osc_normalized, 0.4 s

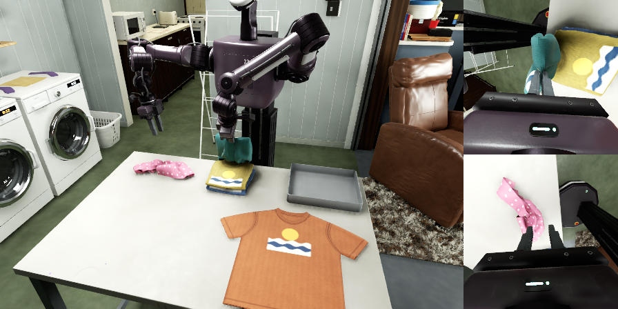R 379 -281 962, -1 17 -98, -100 -5 0, 32. L 324 42 964, -50 -12 -86, 84 17 -51, 4. Base. Camera 1279 500 1513, -78 -37 -51, -43 90 -1

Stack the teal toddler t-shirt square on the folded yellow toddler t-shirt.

[0.000, 0.000, 0.000, 0.000, 0.000, 0.000, 0.42, 0.162, 0.035, -0.129, -0.019, 0.072, -0.001, 0.92, 0.000, 0.000, 0.000]
